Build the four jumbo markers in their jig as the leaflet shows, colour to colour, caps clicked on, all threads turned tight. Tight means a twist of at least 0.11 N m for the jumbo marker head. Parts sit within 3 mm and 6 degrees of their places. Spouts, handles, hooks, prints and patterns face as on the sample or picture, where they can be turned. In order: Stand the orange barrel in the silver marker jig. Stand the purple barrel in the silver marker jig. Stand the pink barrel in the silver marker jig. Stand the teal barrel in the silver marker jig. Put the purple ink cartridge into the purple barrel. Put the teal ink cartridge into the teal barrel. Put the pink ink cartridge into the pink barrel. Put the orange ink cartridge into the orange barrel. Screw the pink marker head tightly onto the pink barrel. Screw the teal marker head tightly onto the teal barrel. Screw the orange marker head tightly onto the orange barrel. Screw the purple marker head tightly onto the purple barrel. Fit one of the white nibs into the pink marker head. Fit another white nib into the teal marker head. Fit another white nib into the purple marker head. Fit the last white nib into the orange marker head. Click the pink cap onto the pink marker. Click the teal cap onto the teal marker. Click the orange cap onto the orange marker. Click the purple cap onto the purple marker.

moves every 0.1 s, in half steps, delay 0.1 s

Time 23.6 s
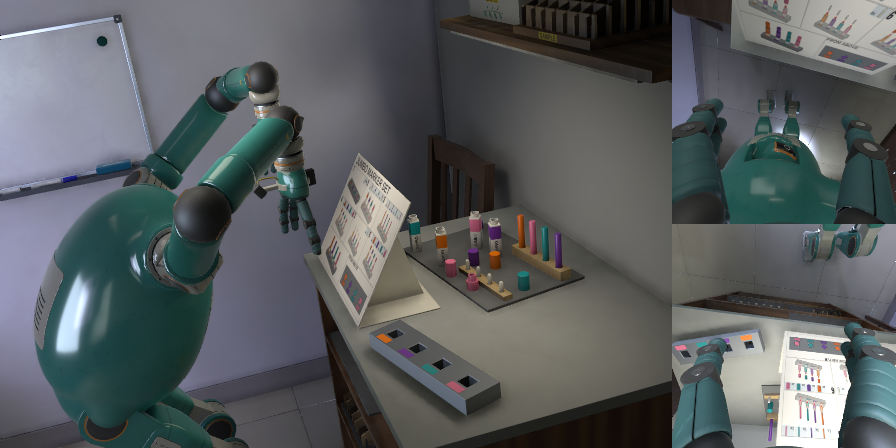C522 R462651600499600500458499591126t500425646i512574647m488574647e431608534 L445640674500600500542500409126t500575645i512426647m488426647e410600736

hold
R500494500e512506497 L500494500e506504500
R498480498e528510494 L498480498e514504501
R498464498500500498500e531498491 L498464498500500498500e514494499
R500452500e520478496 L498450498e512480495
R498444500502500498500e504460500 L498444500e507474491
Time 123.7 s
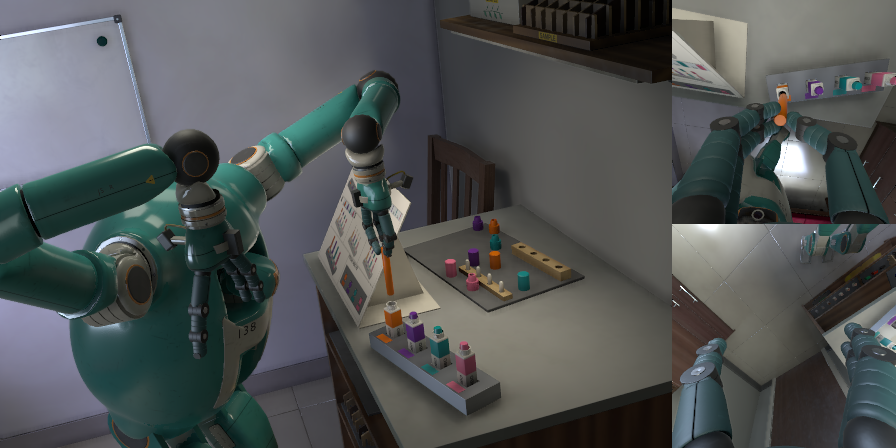C522 R446628478500600501537499593126t500425646i512574647m488574647e375581456 L503656586507600504536501407005t500511646i512488647m488489647e509595657

L500522500
L500520500
L500520502
L500522502
L500530500
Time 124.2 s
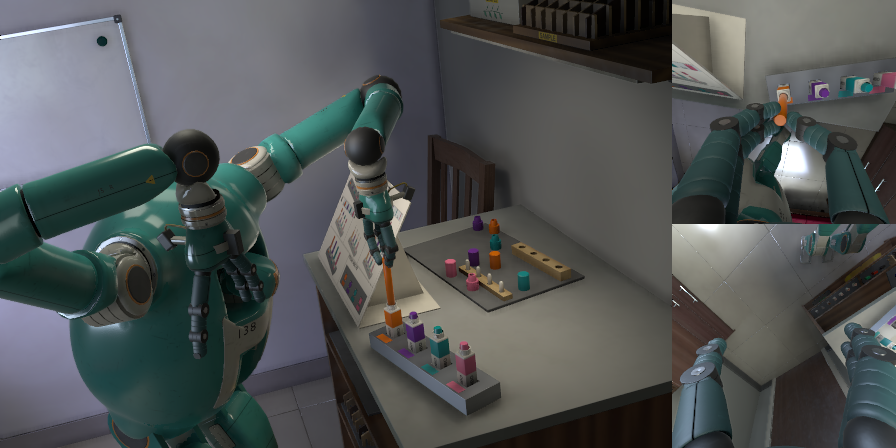C522 R446628478500600501537499593126t500425646i512574647m488574647e375581456 L503662586506600504536502407005t500510646i512488647m488489647e510598656

L500544500
L500558500
L500564500e510524492
L500564500
L500552500
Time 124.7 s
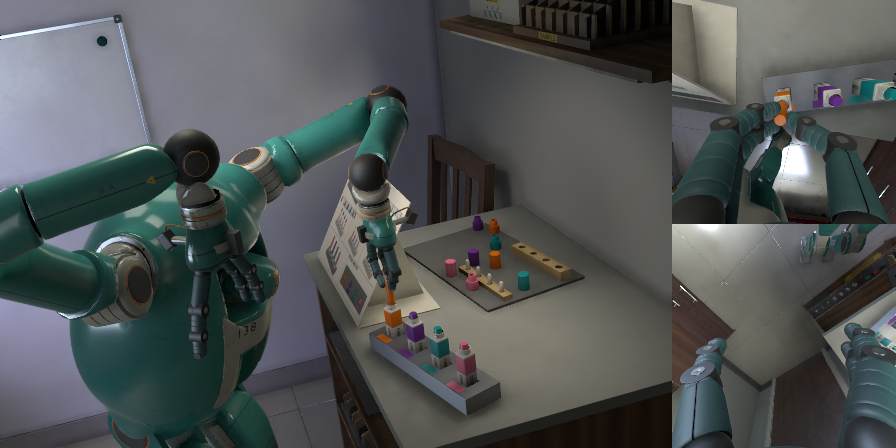C522 R446628478500600501537499593126t500425646i512574647m488574647e375582456 L503675586506600504536502407005t500510646i512488647m488489647e513604655

L498538500
L500524500
L500514500
hold
Lt500501500i500500499m500499501
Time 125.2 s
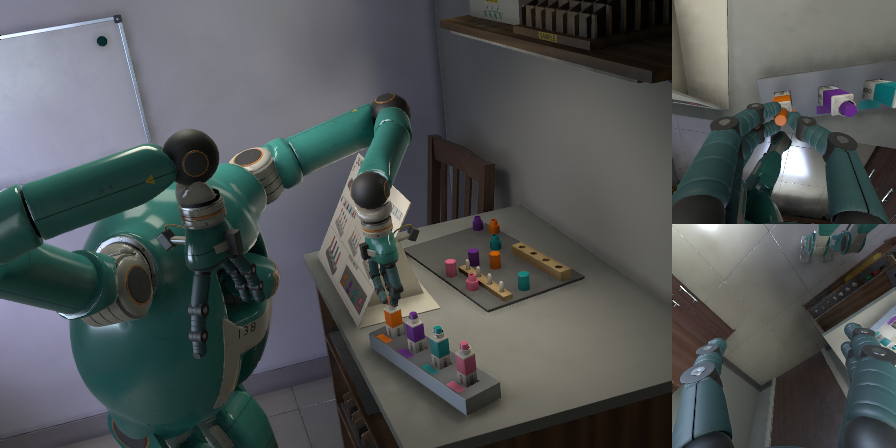C522 R446628478500600501537499593126t500425646i512574647m488574647e375582456 L503683586506600504536502407005t500511646i512489647m488489646e514608654

hold
Lt500500499m500498501
hold
Lt500499500m500499501
L500502502t500500501i500499500m500499500
L500500502t500502500i500498500m500498500
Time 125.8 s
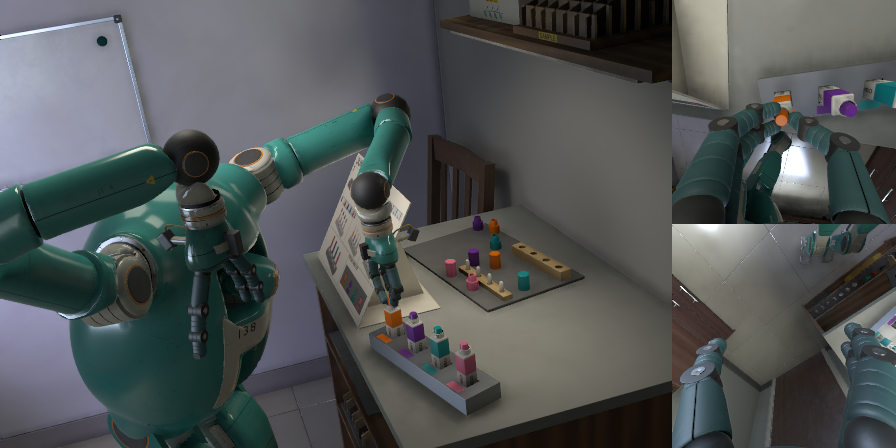C522 R446628478500600501537499593126t500425646i512574647m488574647e375582456 L503683586506600504536502407007t500513646i512488646m488489646e514608654

L502494500t500503500i500496500m500496500
L504482501t500505500i500495501m500494501
L512472503500498500500t500512500i500488501m500487501
L539474509500494502500t500514499i500487500m500486500
L569486513500492502500t500510499m500489500
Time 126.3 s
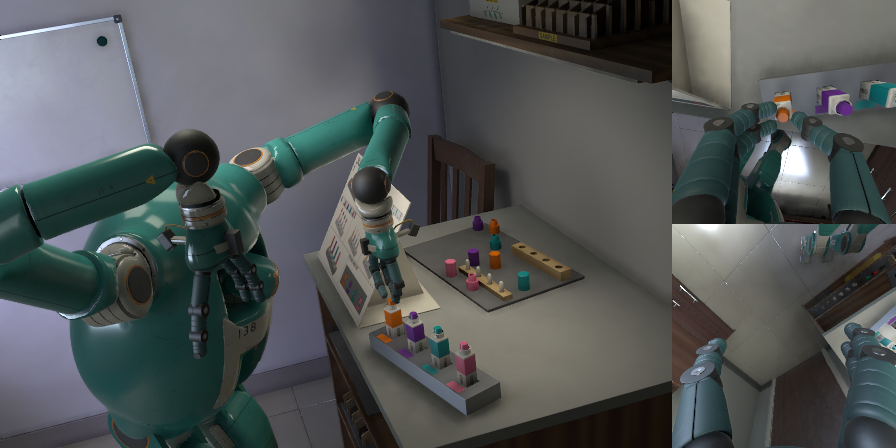C522 R446628478500600501537499593126t500425646i512574647m488574647e375582456 L504679586506600504536502407020t500519646i512482647m488483646e513607655

L588500518500492502500
L598508522498492502500e492502519
L598514528498490502500e494508517
L595516533498490500500e497514514
L588520548500490500500e493514521
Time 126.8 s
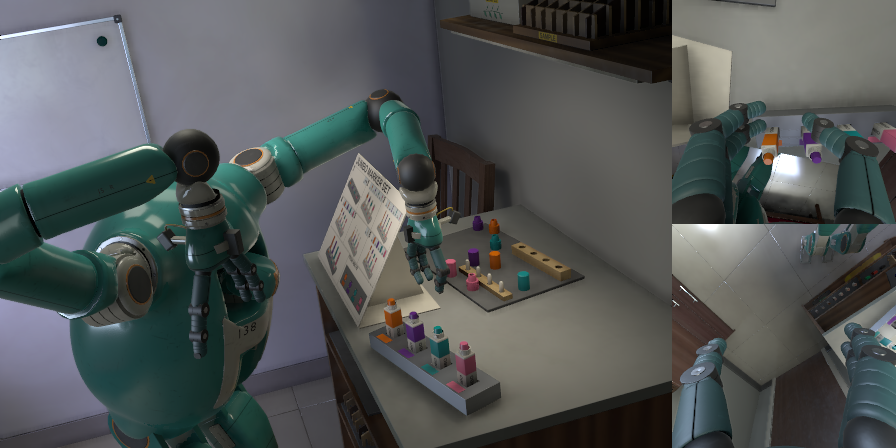C522 R446628478500600501537499593126t500425646i512574647m488574647e375582456 L526679591503600503544502410040t500529645i512472646m488472646e511608661

L579518561498490500500
L561520575498488500500
L546522588498488502500
L530516595498490502500
L519518598500490500500
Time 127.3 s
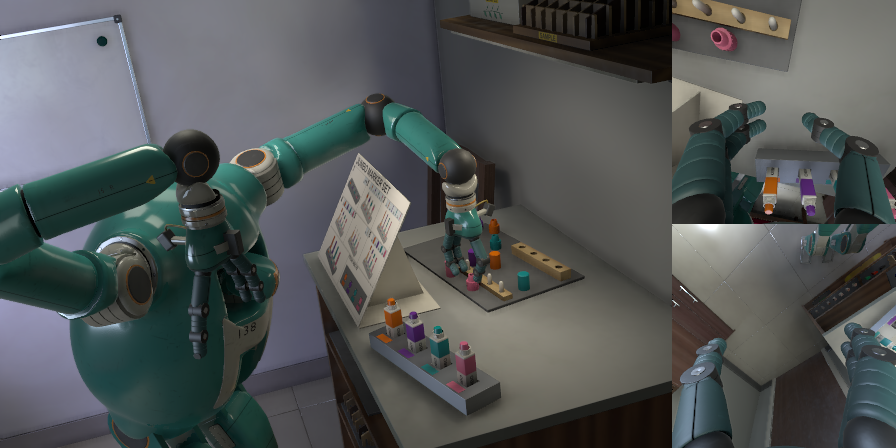C522 R446628478500600501537499593126t500425646i512574647m488574647e375582456 L545684609502600502553501415040t500529645i512472646m488472646e507611670

L513520597500490500500
L511524590498490502500
L508528574498492502500
L507530553500494500500
L504526530
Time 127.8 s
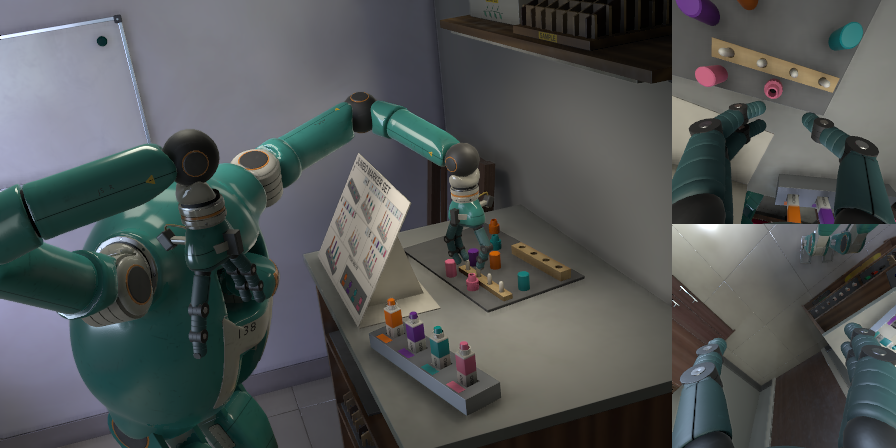C522 R446628478500600501537499593126t500425646i512574647m488574647e375582456 L549690634500600501560501420040t500529645i512472646m488472646e498612683

L501520513500498500500
L500512502
L500508500
hold
L500502500
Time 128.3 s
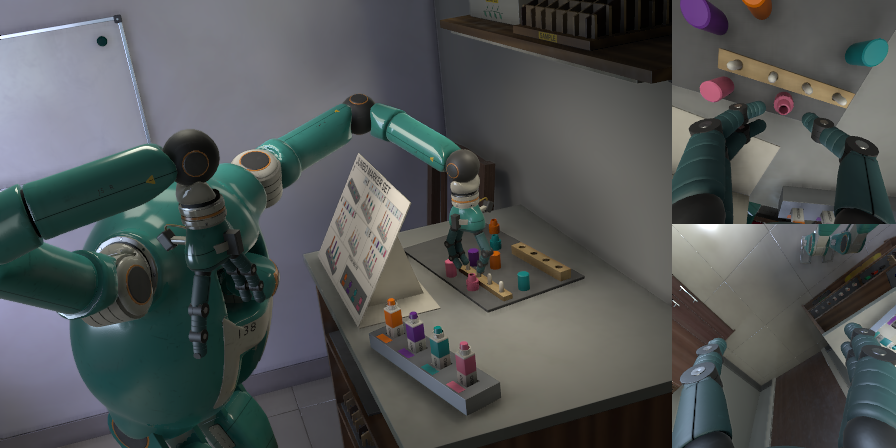C522 R446628478500600501537499593126t500425646i512574647m488574647e375582456 L549695638500600501561501421040t500529645i512472646m488472646e497613684

hold
hold
L500512498t500497500i500502500m500502500e505500495
L500524498t500486496i500511497m500511497e508500492
L502534498t500495499i500504499m500504499
L502538498t500485495i500512497m500513497
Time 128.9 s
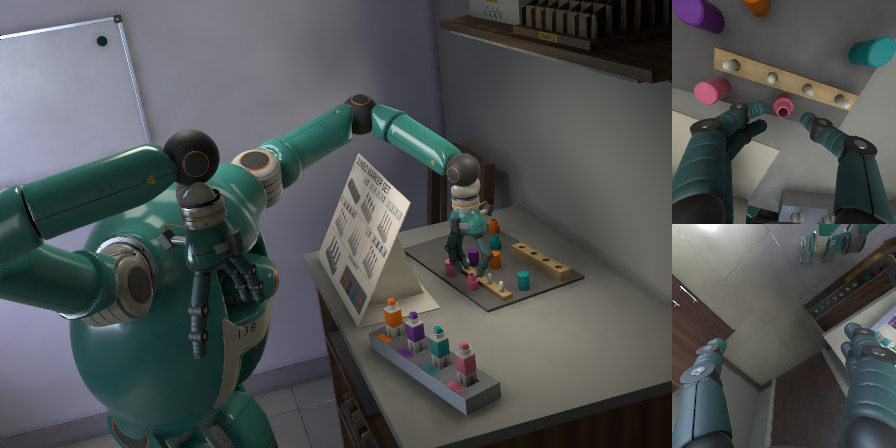C522 R446628478500600501537499593126t500425646i512574647m488574647e375582456 L549698638500600501561501421033t500525645i512475646m488475646e498613683

L500536500t500506502i500496502m500496502
L500526500
L498518500t500511503
L500512500t500505502
Lt500501501
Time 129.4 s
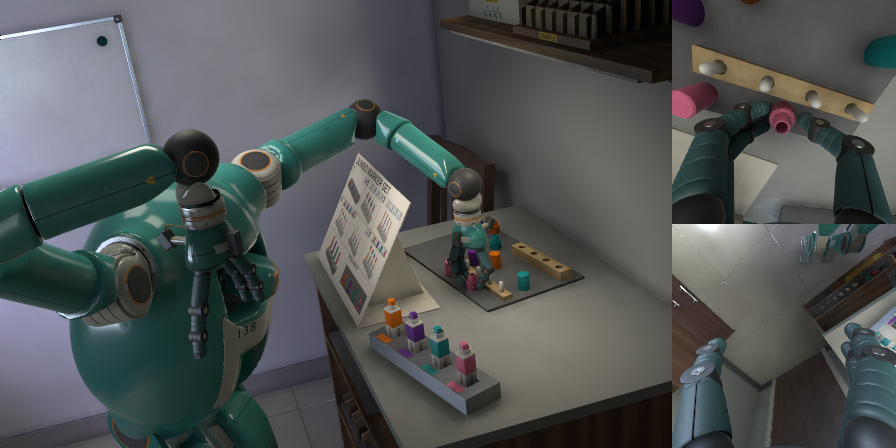C522 R446628478500600501537499593126t500425646i512574647m488574647e375581456 L549706637500600501561501421033t500525645i512476647m488476647e500616682

hold
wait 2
Lt500494500i500509500m500509500
Li500511500m500511500
Lt500494500i500506500m500506500
Lt500494500i500505500m500505500
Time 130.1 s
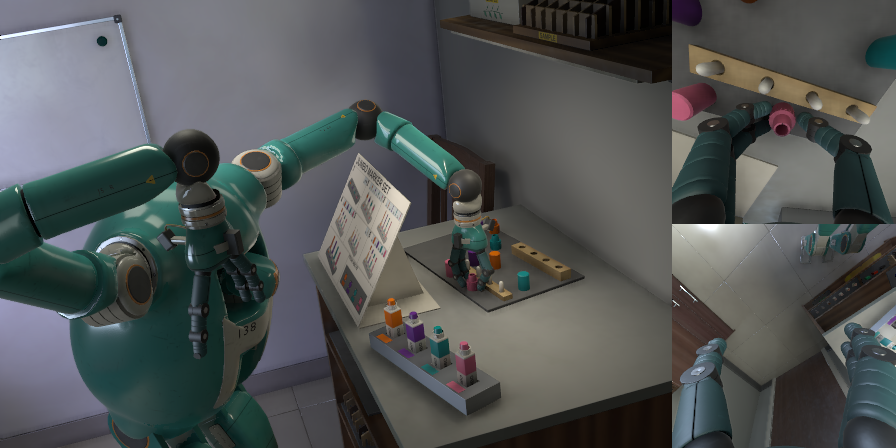C522 R446628478500600501537499593126t500425646i512574647m488574647e375581456 L549706637500600501561501421024t500522646i512481647m488481647e500616682

Lt500490497i500507498m500506498
Lt500476489i500519492m500519492
L500492498500498500500t500466480i500528486m500527486
L500478492500492500500t500471484i500524488m500524489
L502464472500484500500t500474486i500523489m500522490
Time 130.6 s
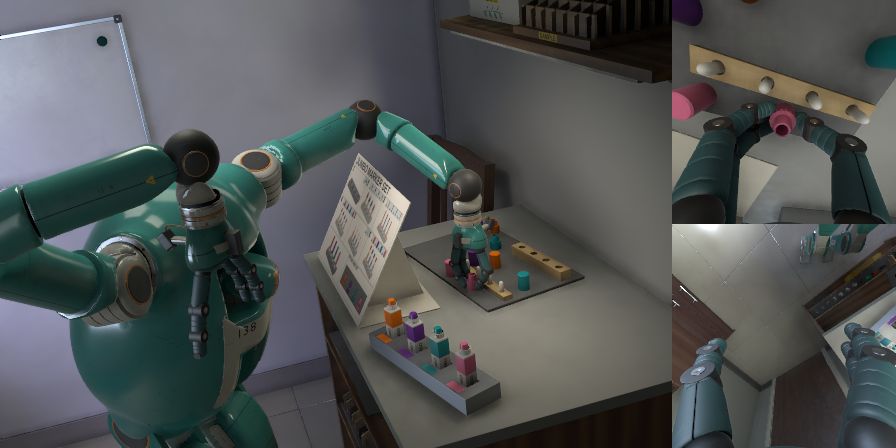C522 R446628478500600501537499593126t500425646i512574647m488574647e375581456 L549705637500600501562501421017t500518645i512483647m488484646e500616682

L504458444502474502500i500524489
L506458419502466502500t500473485i500525488m500523489
L506462409500462500500t500471484i500526487m500524488
L506466407500462500500t500470483i500527487m500525488
L507470405500462500500t500469483m500526488
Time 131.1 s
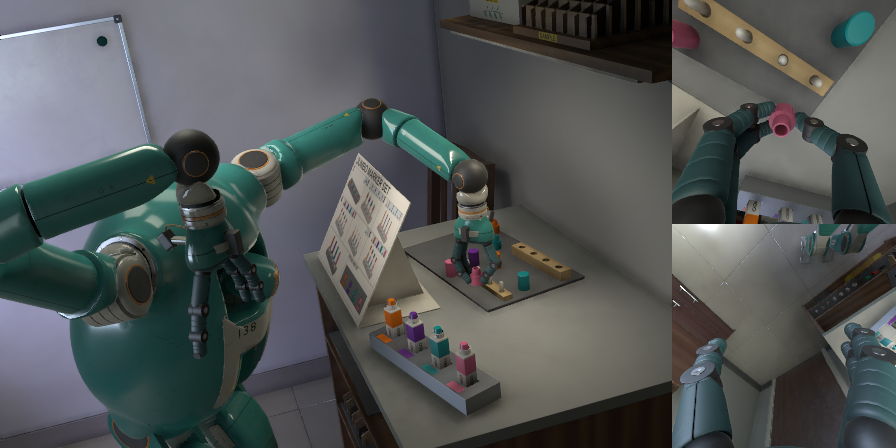C522 R446628478500600501537499593126t500425646i512574647m488574647e375581456 L551695621500600501579501439017t500518644i512483647m488484646e505614674

L505472405500462500500t500469482i500528486e535492434
L501470404500460500500
L497468405500460500500
L492470406500462500500
L488472405500462500500
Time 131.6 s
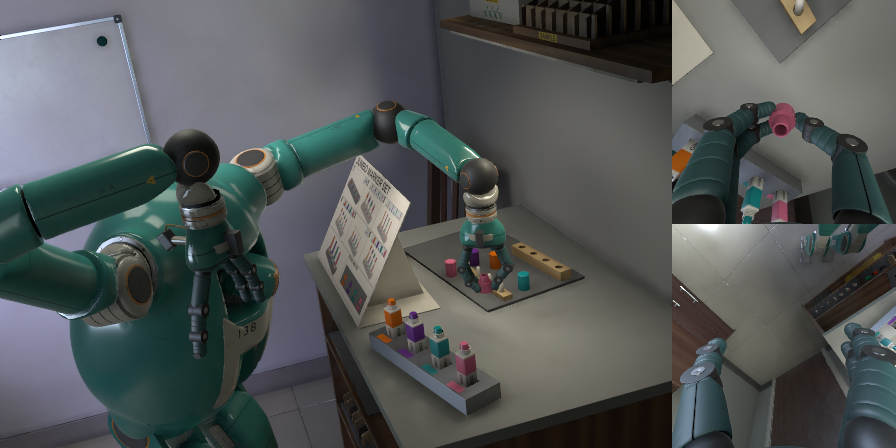C522 R446628478500600501537499593126t500425646i512574647m488574647e375581456 L551687596499600501596501471017t500518644i512483647m488484646e514613657

L482472406500460500500
L476470407500460500500
L473470408500460500500
L469470409500460500500e504482427
L466472413500462500500e500480428
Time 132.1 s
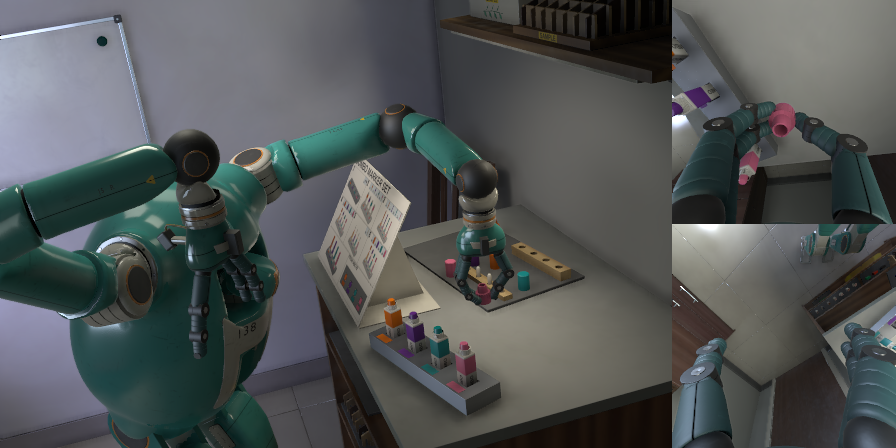C522 R446628478500600501537499593126t500425646i512574647m488574647e375581456 L546679570499600501600501508017t500517644i512483647m488484646e518611637

L462472412498462500500
L460478411498462502500
L463482416500464502500i500529485m500526487
L467490427500466500500
L474498443500474500500
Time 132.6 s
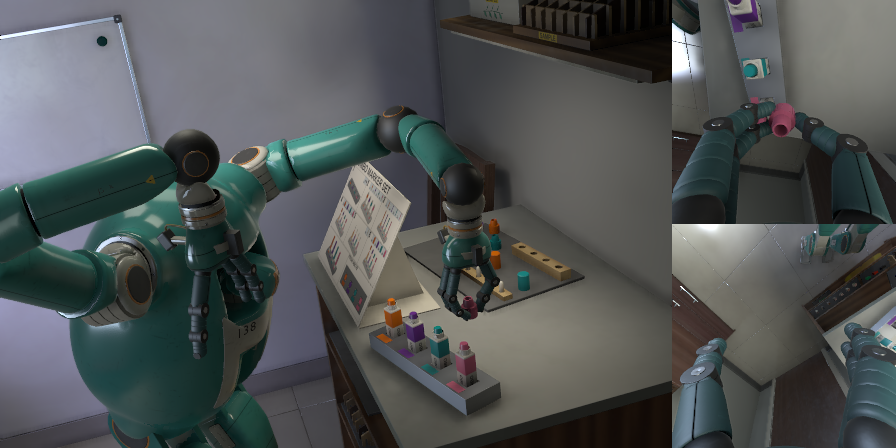C522 R446628478500600501537499593126t500425646i512574647m488574647e375581456 L537673547498600500591502541017t500518644i512483647m488484646e517607617

L485510466500484500500
L495514487498492500500
L498512498498496500500
L500508500
hold
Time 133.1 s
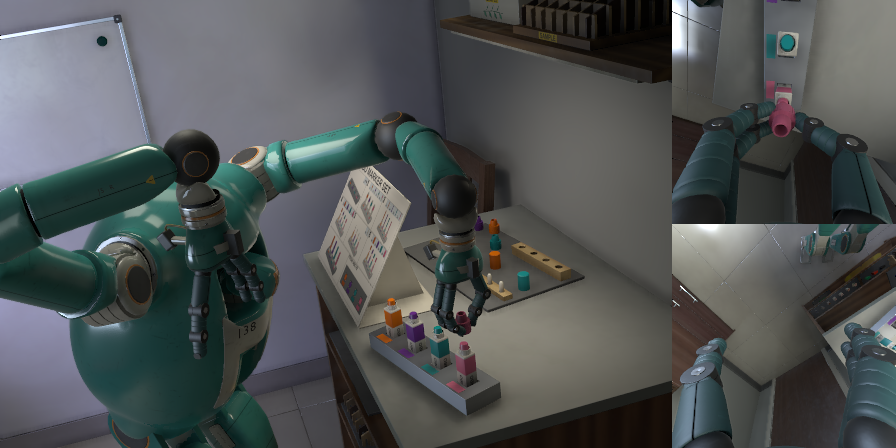C522 R446628478500600501537499593126t500425646i512574647m488574647e375581456 L533674538498600499584502554017t500518644i512483647m488485646e516608610

hold
hold
L500510500
L500520500
L498524500
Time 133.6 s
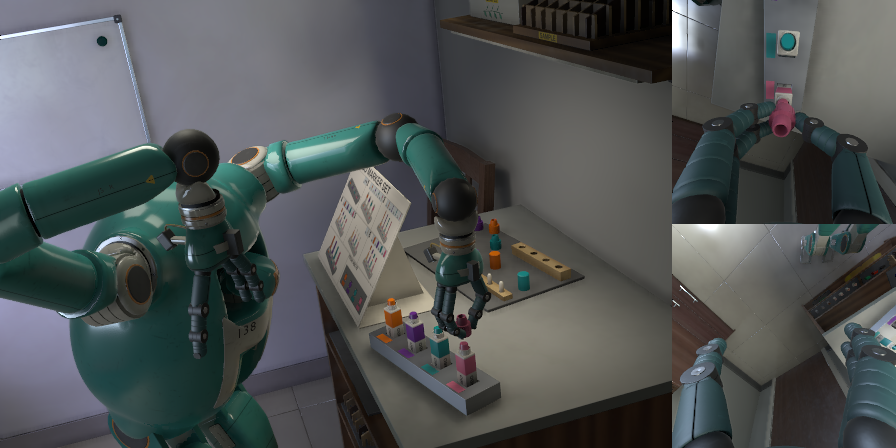C522 R446628478500600501537499593126t500425646i512574647m488574647e375581456 L533676538498600499584502554017t500518644i512483647m488485646e516609610

L498520500
L500516500
L500516500
L500518500
L500518500
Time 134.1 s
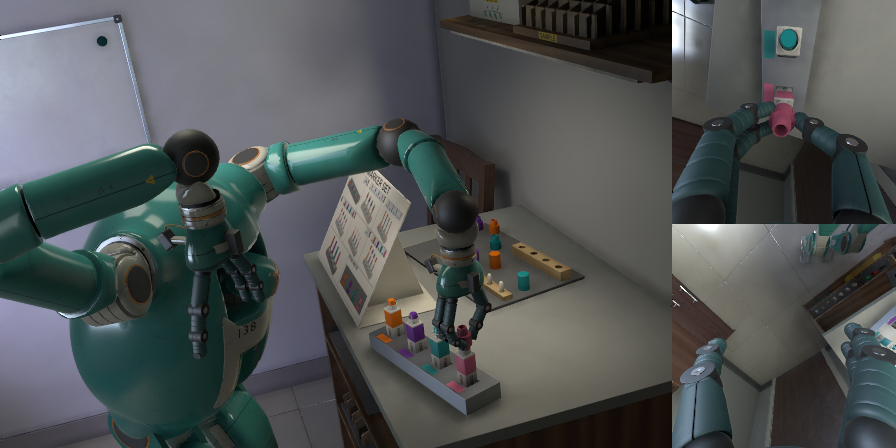C522 R446628478500600501537499593126t500425646i512574647m488574647e375581456 L533681538498600499584502554017t500518644i512483647m488485646e517611610

L500514500
L500508500
L500506500i500530484m500526487
Lt500468482m500527487
Li500530484
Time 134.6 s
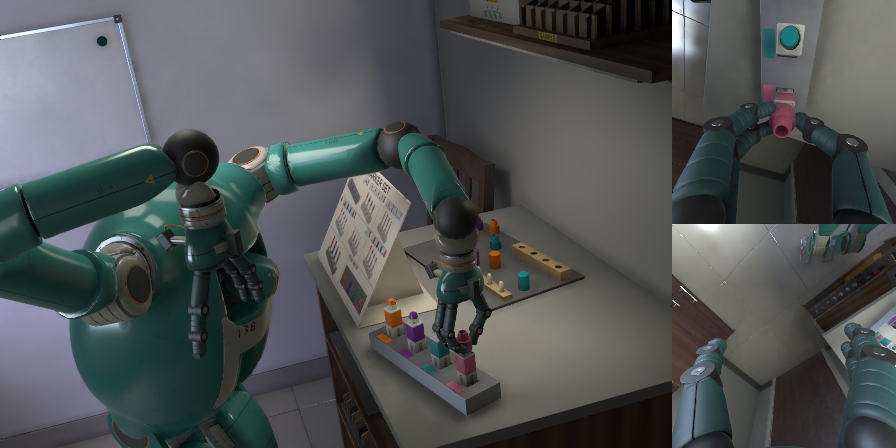C522 R446628478500600501537499593126t500425646i512574647m488574647e375581456 L533683538499600499584502554017t500518644i512484646m488485646e517613610

Lt500466480i500531483m500527486
hold
hold
L500506500502506500500
L500506500502514500500
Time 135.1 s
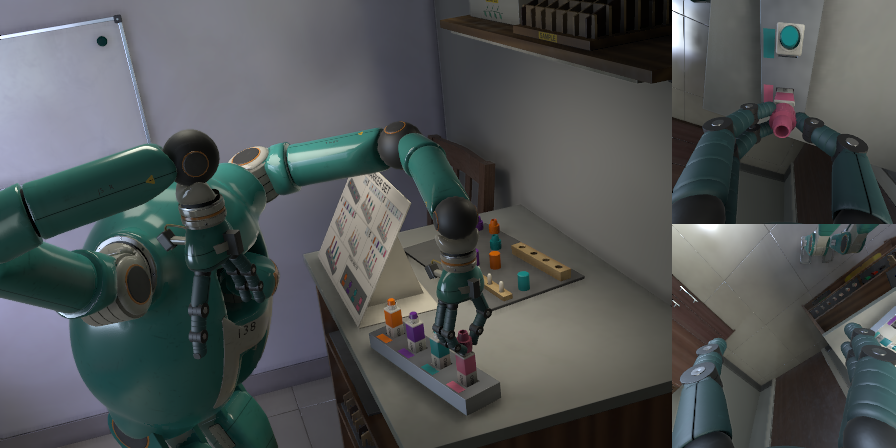C522 R446628478500600501537499593126t500425646i512574647m488574647e375581456 L533683538499600499584502554016t500518644i512484646m488485646e517613609

L500504500500524500500
L500506502500538500500
L500506500498566500500
L498506500498592500500
L498506500498602500500
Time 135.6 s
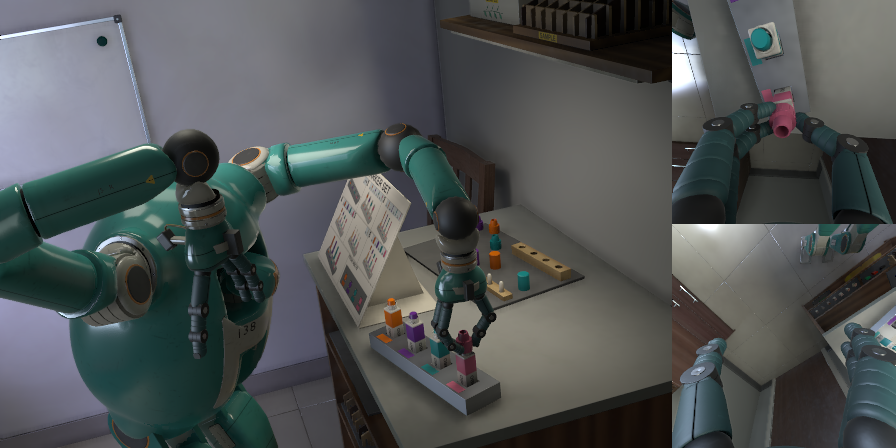C522 R446628478500600501537499593126t500425646i512574647m488574647e375581456 L533683538498600499599502517016t500518644i512484646m488485646e517614609

L498506500498604500500
L498506500498604498500
L498506500500606498500e500502498
L498506500500606500500
L498506502498606500500t500465479i500532483m500528486
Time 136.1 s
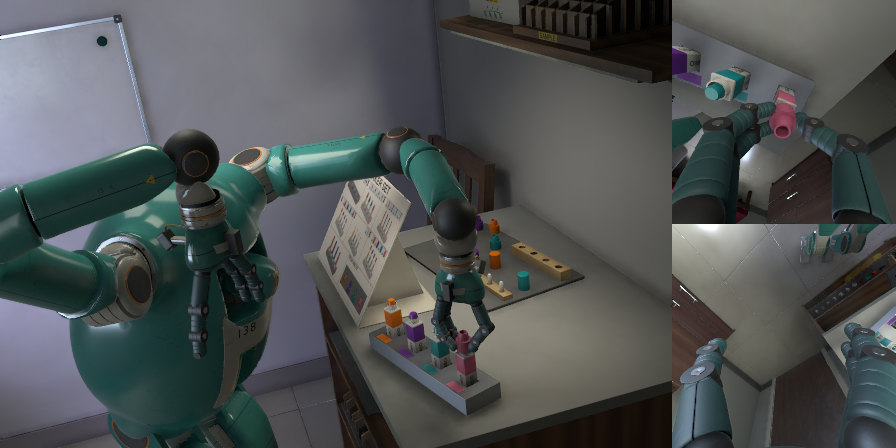C522 R446628478500600501537499593126t500425646i512574647m488574647e375581456 L532684538499600500571501429016t500518644i512484646m488485645e517616609

L498506502498606500500
L500506502498604500500
L498506502498606500500
L498506502498604500500
L500506502498604500500
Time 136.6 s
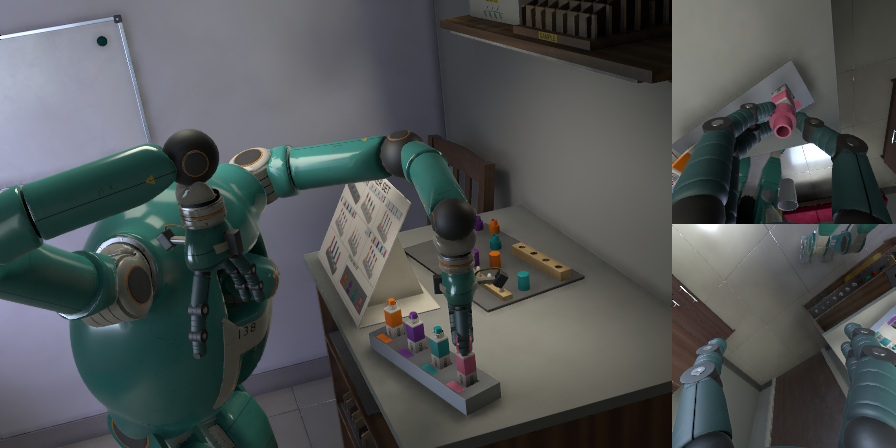C522 R446628478500600501537499593126t500425646i512574647m488574647e375582456 L532684538499600500483499402016t500518644i512484646m488485645e518618610

L500506502498606502500
L498504502498606502500
L498506502498604500500
L500506502498604500500
L500506502500606500500e500502500
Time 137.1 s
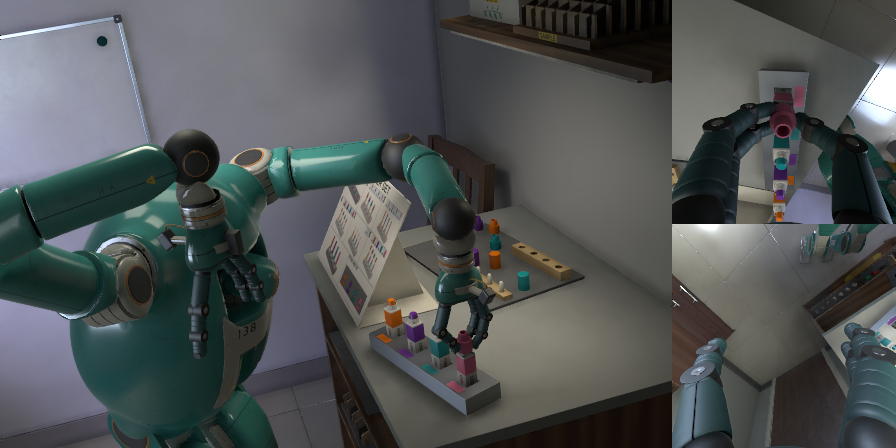C522 R446628478500600501537499593126t500425646i512574647m488574647e375582456 L532684538499600499410499457016t500518644i512484646m488485645e518620611

L500506502500606502500
L500506502500604502500
L500506502498604502500
L500506502498606502500
L500506502500606500500
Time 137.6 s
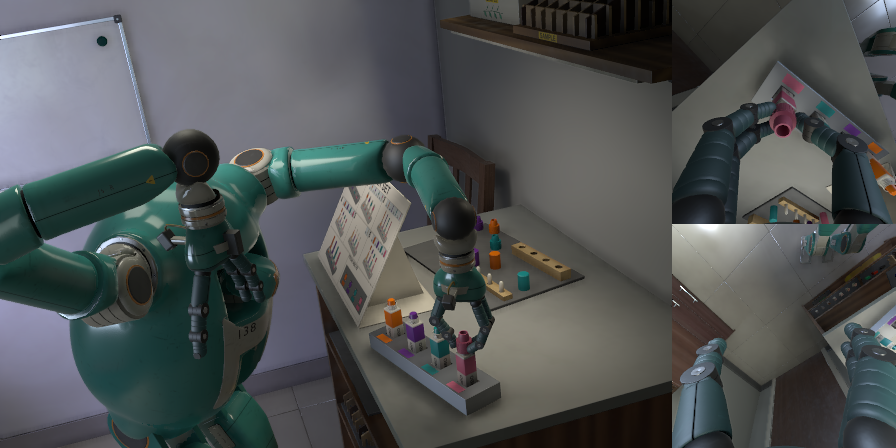C522 R446628478500600501537499593126t500425646i512574647m488574647e375582456 L533684538499600499413500549016t500518644i512484646m488485645e518621611

L500506500500600500500
L500506500500562502500
L500504502500524502500
hold
hold
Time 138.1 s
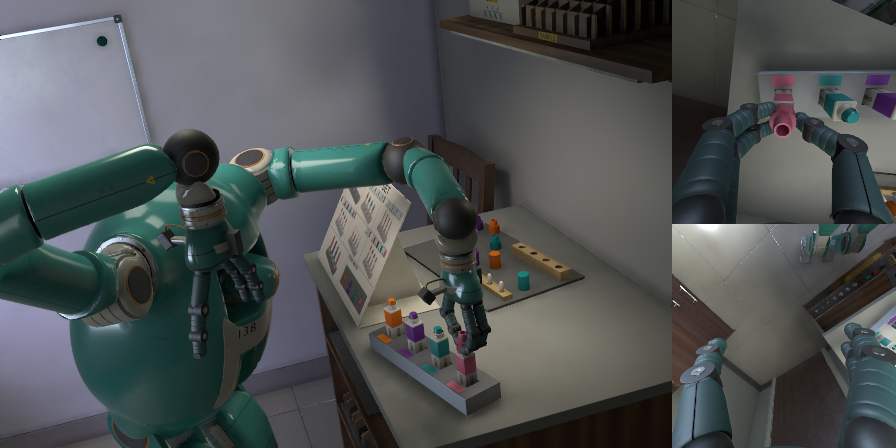C522 R446628478500600501537499593126t500425646i512574647m488574647e375582456 L533684538499600499453500588016t500518644i512484646m488485645e518622611

L498504500502500500500t500473486i500525488m500521490
Lt500490497i500509497m500508498
L500504502502496500500t500501500i500499500m500499500
L500504502502490500500t500502500i500498500m500498500
L500504502502478500500t500502500i500497500m500497500
L498504502500462500500t500503500i500496500m500497500
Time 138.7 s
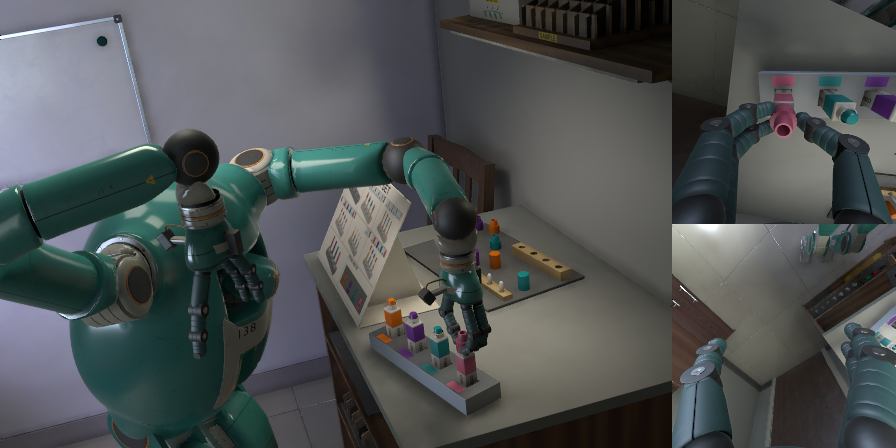C522 R446628478500600501537499593126t500425646i512574647m488574647e375582456 L533684538499600500450500587021t500521645i512482646m488483646e518622611

L498502502500432500500t500507500i500493500m500492500
L500500500502404500500i500493500m500491500e498490500
L500498500502392502500t500503500i500496500m500494500
L498498498502388502500
L498502500502388500500
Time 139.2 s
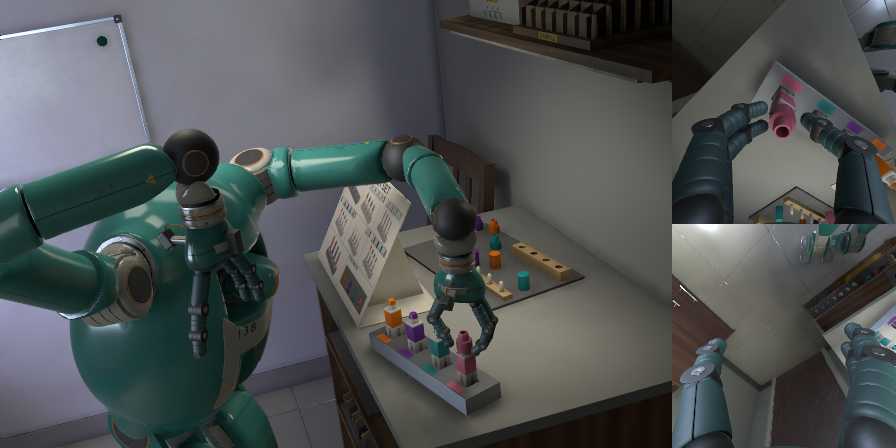C522 R446628478500600501537499593126t500425646i512574647m488574647e375582456 L532684538499600499407499536036t500527645i512474646m488474646e518620611

L498500498502390500500
L500500500502390500500
L500500498502388500500
L500500498502386500500
L500500498502388500500e499488496
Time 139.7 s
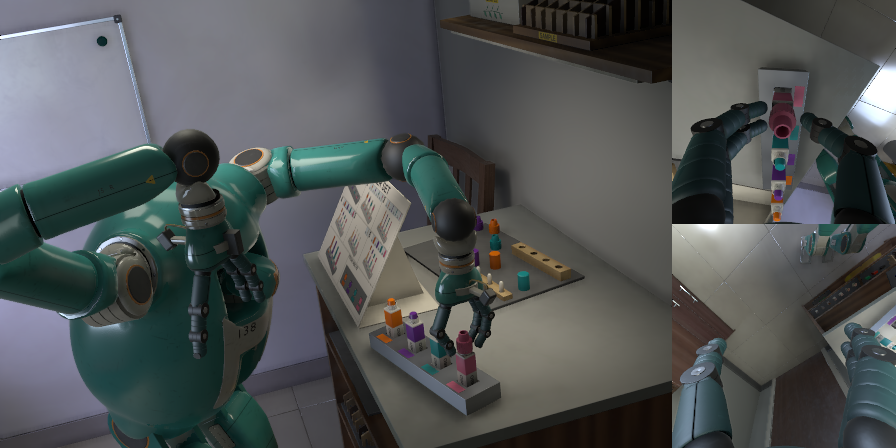C522 R446628478500600501537499593126t500425646i512574647m488574647e375582456 L532684538499600500421499439036t500527645i512474646m488474646e518620611

L500502498502388500500
L500500498502388500500
L500500500502390500500
L502500500502388500500
L502500500502388500500
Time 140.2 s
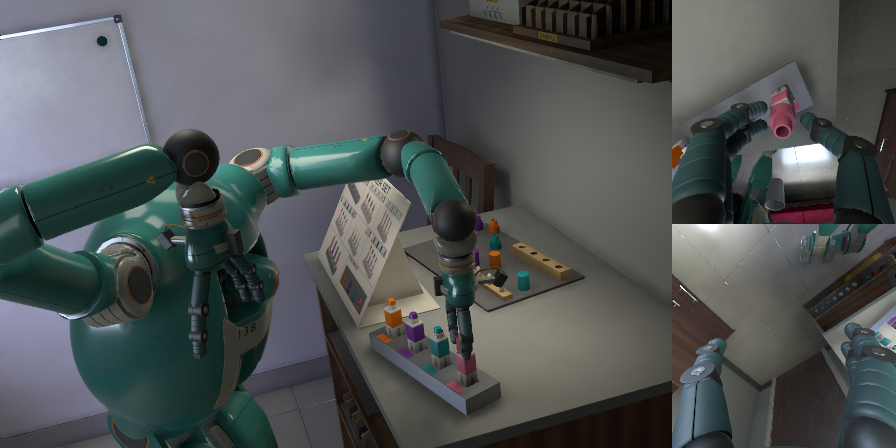C522 R446628478500600501537499593126t500425646i512574647m488574647e375582456 L532684538499600500512500401036t500527645i512474646m488474646e518617610

L502500498502388500500
L502502498502388500500
L502500500502388500500
L502500500502388500500
L502500502502390500500e498486502
